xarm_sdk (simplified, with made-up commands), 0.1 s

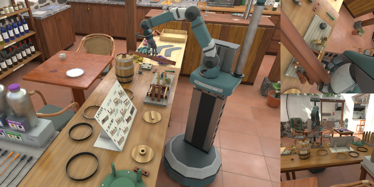R 182 -424 371, 54 34 -77, -84 18 -51, 22, tips 15 29 125, 23 66 124, 3 66 123. Base. Camera 1381 439 1049, -64 -52 -57, -63 78 0
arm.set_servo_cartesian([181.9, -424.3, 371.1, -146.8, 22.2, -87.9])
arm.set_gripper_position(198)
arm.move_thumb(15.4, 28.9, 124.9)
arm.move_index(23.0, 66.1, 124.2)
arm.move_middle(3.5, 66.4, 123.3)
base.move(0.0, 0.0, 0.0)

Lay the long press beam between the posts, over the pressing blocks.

arm.set_servo_cartesian([166.1, -421.7, 360.0, -150.7, 23.8, -97.9])
arm.set_gripper_position(66)
arm.move_thumb(16.3, 51.2, 118.1)
arm.move_index(21.8, 53.6, 120.2)
arm.move_middle(4.4, 55.7, 118.9)
